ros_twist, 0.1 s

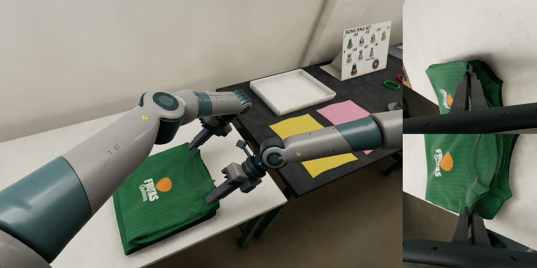R 408 -33 104, -20 65 -73, 22 -70 -68, 7. L 629 36 104, -20 65 -73, 22 -70 -68, 6. Base. Head 0 48. Camera 136 -2 736, 67 0 -75, 0 -100 0

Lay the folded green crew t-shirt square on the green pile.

right_twist: {linear: {x: -0.005, y: -0.003, z: -0.010}, angular: {x: 0.00, y: 0.01, z: 0.09}}
right_gripper: {position: 0.006}
left_twist: {linear: {x: -0.009, y: 0.005, z: -0.013}, angular: {x: -0.01, y: 0.09, z: 0.10}}
left_gripper: {position: 0.000}
cmd_vel: {linear: {x: 0.000, y: 0.000}, angular: {z: 0.00}}
head: {pan: 0.00, tilt: 0.00}
